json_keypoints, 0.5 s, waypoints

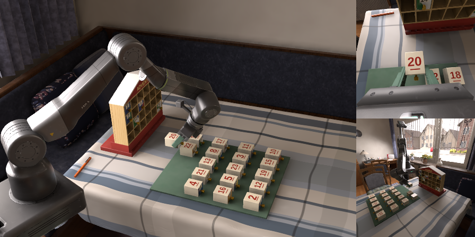R 613 -127 100, -20 54 -82, 94 35 0, 45. Base. Camera -463 -1225 1134, 60 61 -52, 69 -72 -5
{"arm": {"points": [637.4, -192.5, 197.6, 583.0, -138.7, 99.6, 643.4, -116.0, 99.8]}, "base": [0.0, 0.0, 0.000]}

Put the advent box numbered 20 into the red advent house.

{"arm": {"points": [631.0, -58.0, 180.3, 578.6, -3.0, 82.5, 635.9, 17.9, 82.6]}, "base": [-0.2, 0.0, 0.000]}
